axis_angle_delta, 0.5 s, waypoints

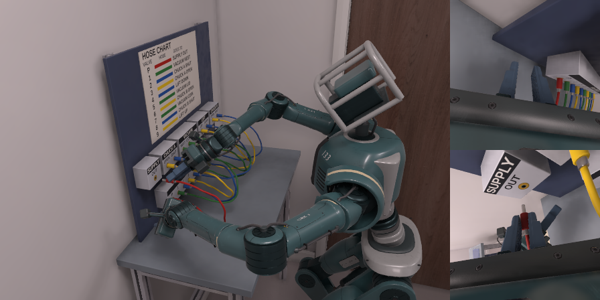R 566 223 1051, 68 51 -53, 0 -72 -70, 12. L 608 264 911, 67 -46 -58, -3 -80 61, 22. Base. Camera 69 1068 1618, 32 -84 -44, -94 -33 -5

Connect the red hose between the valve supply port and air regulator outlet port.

right position: 2.7 -0.7 -0.2; gripper: 0.7
left position: 0.0 0.0 0.0
base: 0.0 0.0 0.0
